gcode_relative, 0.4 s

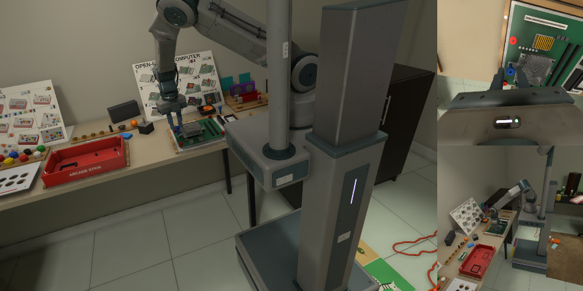R 374 371 81, 0 0 -100, 25 -97 0, 26. Base. Camera -582 492 544, 81 -25 -52, -35 -93 -11

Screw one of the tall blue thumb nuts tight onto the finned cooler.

G91 G1 X-0.4 Y-0.9 Z0.4 A-0.1 B0.0 C28.2 S26.5
